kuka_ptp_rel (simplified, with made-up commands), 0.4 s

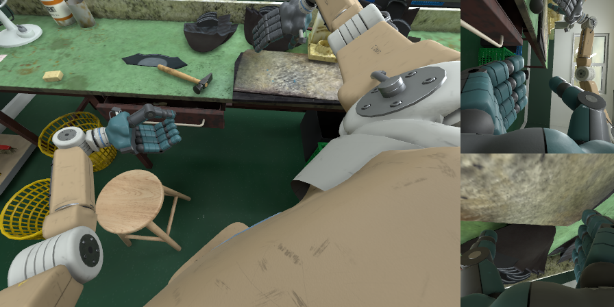R joints 42 65 32 -110 71 79, 614 -756 819, 51 2 -86, 43 86 27, 154, tips 0 -91 181, 43 88 184, 14 88 184, -14 88 184, -43 88 184. L joints 45 -4 48 82 -91 86, 537 -161 788, -28 -95 -15, -5 -14 99, 43, tips 0 36 180, 43 -33 184, 14 -33 184, -14 -33 184, -43 -33 184. Torso joints 387. Camera 95 -50 1269, 40 -34 -85, -65 -76 0

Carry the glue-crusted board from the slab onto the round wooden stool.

R: PTP_REL {A1 0.36, A2 -0.23, A3 -0.84, A4 -0.16, A5 -0.26, A6 -0.57}
R: GRIP(154.8)
L: GRIP(43.8)
